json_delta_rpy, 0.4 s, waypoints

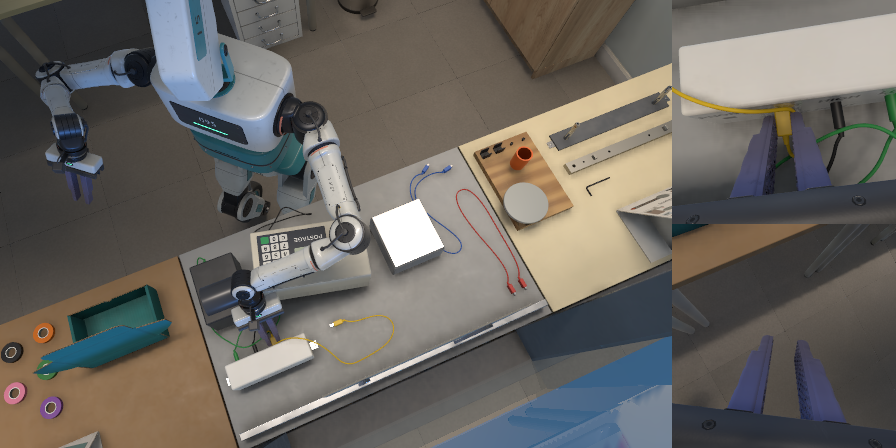R 409 -332 210, 42 -11 -90, 13 -97 18, 24. L 558 317 58, 32 32 -89, 71 -71 0, 16. Base. Camera 624 563 1458, -31 -14 -94, -38 93 -1

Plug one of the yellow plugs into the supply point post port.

{"right": {"position": {"x": -0.1, "y": -0.1, "z": 0.1}, "rotation": {"roll": 0.0, "pitch": 0.1, "yaw": 0.1}}, "left": {"position": {"x": -1.9, "y": -0.8, "z": 2.0}, "rotation": {"roll": 0.0, "pitch": 0.2, "yaw": 0.1}, "grip": 0.23}, "base": {"forward": 0.2, "left": 0.1, "turn_left": 0.0}}
